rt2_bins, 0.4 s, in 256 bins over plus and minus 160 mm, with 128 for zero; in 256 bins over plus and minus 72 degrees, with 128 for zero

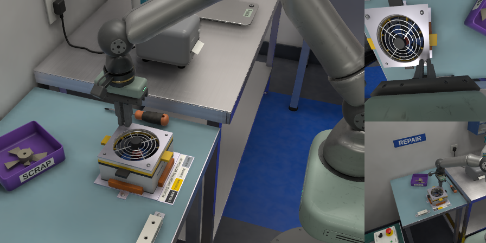R 582 165 895, 0 0 -100, 100 1 0, 7. Base. Camera 191 894 1586, 24 -72 -65, -95 -32 0

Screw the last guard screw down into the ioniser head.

0 128 128 128 128 128 44 255 128 128 128
